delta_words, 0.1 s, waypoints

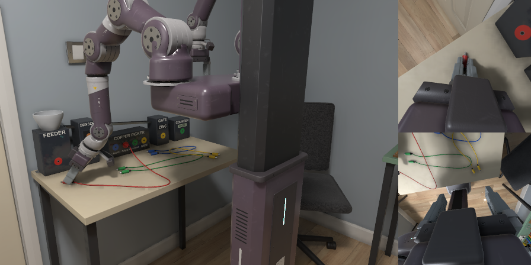R -7 111 1215, 0 100 0, 71 0 70, 94. L -462 437 970, -58 81 -1, -2 0 100, 11. Base. Camera 455, 0 26 96, 100 0 0

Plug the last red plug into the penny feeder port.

R left 1 L down 2 near 1 tipright 1 close 11 B501500499
